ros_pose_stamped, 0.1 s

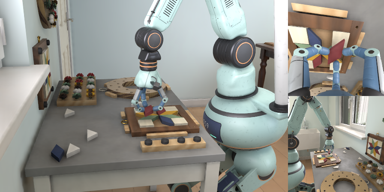R 318 52 63, 0 -1 -100, 87 -49 0, 36, tips 0 -27 133, 22 14 132, -22 13 132. Base. Camera 597 993 443, -26 -91 -32, -96 27 1
pose: {position: {x: 0.3179, y: 0.0520, z: 0.0627}, orientation: {x: 0.863, y: 0.505, z: -0.003, w: 0.003}}
gripper: {position: 0.0363}
thumb: {thumb_x: 0.0000, thumb_y: -0.0267, thumb_z: 0.1329}
index: {index_x: 0.0218, index_y: 0.0138, index_z: 0.1321}
middle: {middle_x: -0.0221, middle_y: 0.0135, middle_z: 0.1322}
base: {forward: 0.0000, left: 0.0000, turn_left: 0.000}

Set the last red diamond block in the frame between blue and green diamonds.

pose: {position: {x: 0.2929, y: 0.0603, z: 0.0507}, orientation: {x: 0.859, y: 0.513, z: -0.003, w: -0.002}}
gripper: {position: 0.0213}
thumb: {thumb_x: 0.0000, thumb_y: -0.0239, thumb_z: 0.1311}
index: {index_x: 0.0208, index_y: 0.0109, index_z: 0.1311}
middle: {middle_x: -0.0211, middle_y: 0.0105, middle_z: 0.1312}
base: {forward: -0.0001, left: 0.0001, turn_left: 0.000}
